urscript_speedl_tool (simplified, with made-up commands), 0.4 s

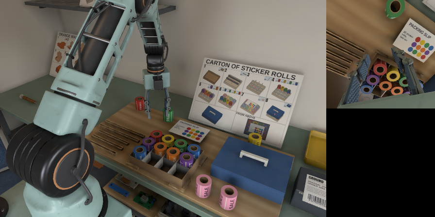R -36 532 825, 0 100 0, 98 0 21, 60. Base. Camera 664, -1 53 85, 100 3 0

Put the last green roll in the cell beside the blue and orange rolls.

speedl(in_tool([0.176, 0.116, 0.022, 0.01, 0.00, 0.01]), a=5)
rq_move(144)
set_base([0.000, 0.000, 0.000])
